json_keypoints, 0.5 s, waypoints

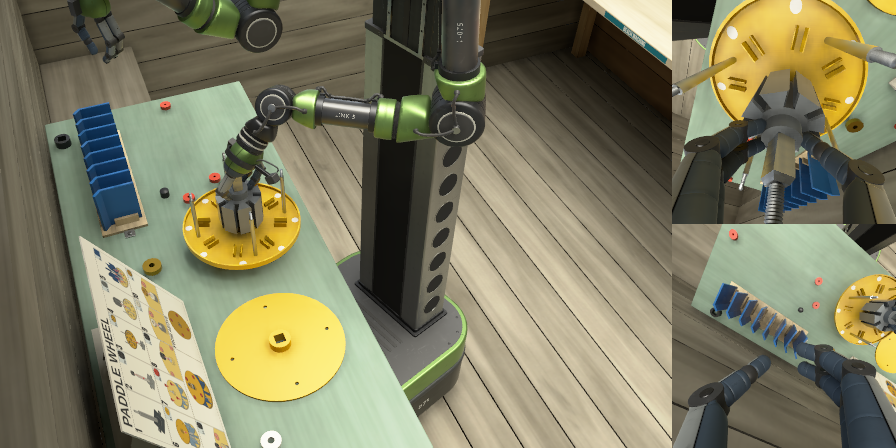R 445 -380 393, 1 0 -100, -34 94 0, 28, tips 0 -23 146, 12 22 147, -12 22 147. L 350 -65 167, 4 -32 -95, 98 19 -3, 35, tips 0 25 145, 12 -27 146, -12 -27 146. Base. Camera 932 955 1230, -45 -54 -71, -76 65 -1
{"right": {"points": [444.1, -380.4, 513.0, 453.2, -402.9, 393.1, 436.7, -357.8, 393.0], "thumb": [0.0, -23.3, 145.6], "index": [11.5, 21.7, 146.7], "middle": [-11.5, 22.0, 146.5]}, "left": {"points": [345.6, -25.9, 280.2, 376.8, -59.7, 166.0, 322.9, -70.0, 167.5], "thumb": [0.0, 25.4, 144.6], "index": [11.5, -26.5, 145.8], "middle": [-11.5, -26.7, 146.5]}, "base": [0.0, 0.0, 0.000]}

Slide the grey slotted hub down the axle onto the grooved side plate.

{"right": {"points": [444.6, -380.2, 512.9, 453.6, -402.9, 392.9, 437.1, -357.6, 392.8], "thumb": [0.0, -23.5, 145.9], "index": [11.5, 22.1, 146.8], "middle": [-11.5, 21.7, 146.6]}, "left": {"points": [345.9, -24.7, 280.7, 385.4, -56.8, 166.3, 314.9, -70.3, 168.3], "thumb": [0.0, 34.6, 145.6], "index": [11.5, -34.7, 146.1], "middle": [-11.5, -35.3, 146.8]}}
